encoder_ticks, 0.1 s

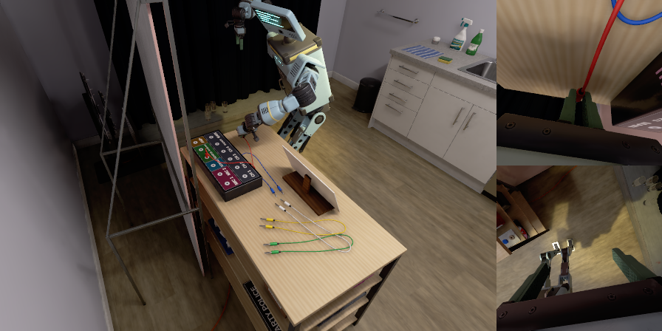R joints 15 124 34 122 -49 90 -136, 338 -319 368, 0 0 -100, 0 -100 0, 110. L joints -44 115 34 98 140 -41 98, 471 342 62, 12 -57 -82, 98 20 1, 12. Torso joints 444. Base. Camera 783 1744 1086, -18 -73 -66, -97 24 0
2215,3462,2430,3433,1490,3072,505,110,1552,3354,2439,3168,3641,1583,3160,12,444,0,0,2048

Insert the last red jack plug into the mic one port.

2215,3462,2430,3433,1490,3072,505,110,1648,3390,2408,3128,3588,1462,3184,0,444,0,0,2048
